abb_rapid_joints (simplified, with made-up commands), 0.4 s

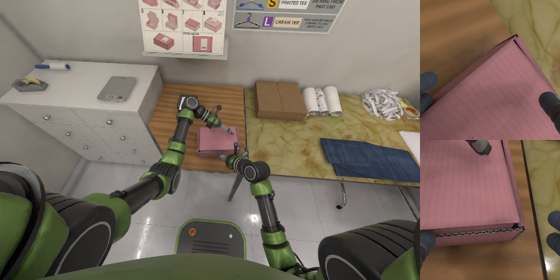R joints -17 -17 126 30 -63 79, 496 -78 830, 74 -1 -67, 8 -99 10, 108, tips 0 -62 146, 12 63 147, -12 63 146. L joints -8 27 76 65 -102 67, 629 -21 842, 21 -52 -83, -62 -73 30, 100, tips 0 57 146, 12 -57 147, -12 -63 146. Torso joints 539. Base. Camera 104 6 1532, 54 5 -84, 9 -100 0
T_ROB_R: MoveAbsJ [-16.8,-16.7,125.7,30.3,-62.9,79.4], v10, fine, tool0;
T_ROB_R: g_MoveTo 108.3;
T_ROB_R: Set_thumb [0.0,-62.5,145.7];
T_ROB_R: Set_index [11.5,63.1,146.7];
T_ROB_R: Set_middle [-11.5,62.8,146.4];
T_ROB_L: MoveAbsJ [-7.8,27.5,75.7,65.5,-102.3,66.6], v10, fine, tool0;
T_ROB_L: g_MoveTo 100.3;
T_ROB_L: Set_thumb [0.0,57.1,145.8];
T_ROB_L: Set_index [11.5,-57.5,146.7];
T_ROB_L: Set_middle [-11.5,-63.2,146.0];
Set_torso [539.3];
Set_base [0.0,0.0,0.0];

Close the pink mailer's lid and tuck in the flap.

T_ROB_R: MoveAbsJ [-17.3,-16.7,124.2,29.5,-60.7,80.1], v30, fine, tool0;
T_ROB_R: g_MoveTo 105.1;
T_ROB_R: Set_thumb [0.0,-60.7,146.6];
T_ROB_R: Set_index [11.5,63.6,146.7];
T_ROB_R: Set_middle [-11.5,63.1,146.4];
T_ROB_L: MoveAbsJ [-0.1,27.1,83.4,68.7,-111.3,71.0], v200, fine, tool0;
T_ROB_L: g_MoveTo 95.3;
T_ROB_L: Set_thumb [0.0,58.0,145.7];
T_ROB_L: Set_index [11.5,-57.9,146.7];
T_ROB_L: Set_middle [-11.5,-49.7,147.9];
Set_base [-0.2,0.0,0.0];
